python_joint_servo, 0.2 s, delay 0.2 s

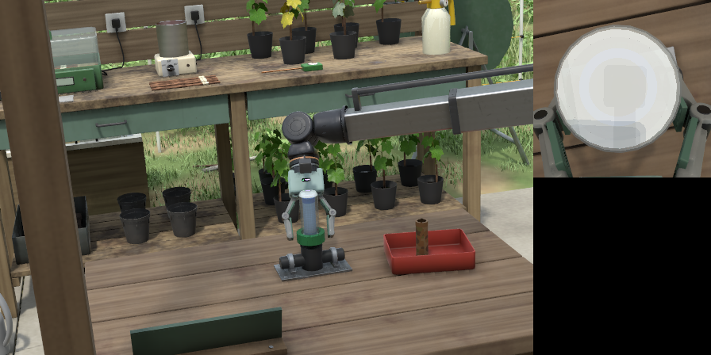R joints 11 83 199 199 34 -93 -108, 875 -30 78, -5 58 -81, 100 9 1, 72. Torso joints 702. Base. Camera 834 1680 770, 7 -95 -31, -100 -5 -7
arm.servo_j([0.192, 1.444, 0.199, 0.199, 0.597, -1.622, -1.878])
arm.gripper.move(0.072)
torso.move(0.702)
base.move(0.000, 0.000, 0.000)

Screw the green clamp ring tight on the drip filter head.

arm.servo_j([0.129, 1.455, 0.240, 0.240, 0.376, -1.962, -2.465])
